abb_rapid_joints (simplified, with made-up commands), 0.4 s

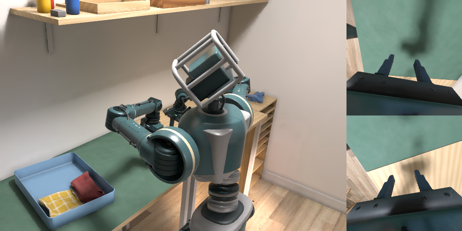R joints 108 73 -119 117 -94 74 -41, 404 -337 914, 9 -1 -100, 99 -9 9, 54. L joints 92 -12 -100 72 91 -80 -11, 422 -145 915, 7 0 -100, 99 -8 7, 54. Torso joints 387. Base. Camera -471 973 1723, 51 -75 -41, -81 -59 6
T_ROB_R: MoveAbsJ [107.9,72.9,-118.6,116.8,-94.5,73.9,-41.1], v10, fine, tool0;
T_ROB_R: g_MoveTo 54.2;
T_ROB_L: MoveAbsJ [92.1,-11.7,-100.1,71.6,91.1,-80.0,-11.2], v10, fine, tool0;
T_ROB_L: g_MoveTo 54.0;
Set_torso [387.0];
Set_base [0.0,0.0,0.0];

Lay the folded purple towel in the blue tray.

T_ROB_R: MoveAbsJ [108.0,72.9,-118.6,116.9,-94.5,73.9,-41.0], v200, fine, tool0;
T_ROB_L: MoveAbsJ [92.2,-11.6,-100.1,71.8,91.1,-80.0,-11.2], v200, fine, tool0;
Set_base [-22.4,-67.1,0.0];
